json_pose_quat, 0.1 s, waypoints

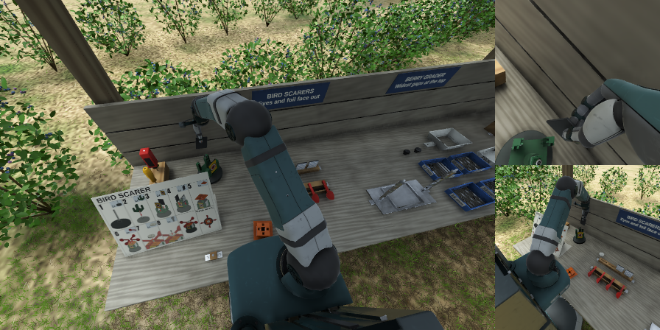R 679 279 227, -19 5 -98, 96 23 -17, 0, tips 15 32 125, 20 46 120, 7 47 118. Base. Camera 13 160 852, 59 -11 -80, -17 -98 0
{"arm": {"position": [0.679, 0.279, 0.227], "rotation": [0.088, -0.618, -0.780, 0.041], "gripper": 0.000, "thumb": [0.015, 0.032, 0.125], "index": [0.020, 0.046, 0.120], "middle": [0.007, 0.047, 0.118]}, "base": [0.000, 0.000, 0.000]}

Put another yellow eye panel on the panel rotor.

{"arm": {"position": [0.671, 0.299, 0.221], "rotation": [0.028, -0.512, -0.855, 0.075], "thumb": [0.016, 0.045, 0.122], "index": [0.020, 0.043, 0.118], "middle": [0.005, 0.042, 0.114]}, "base": [0.000, 0.000, 0.001]}
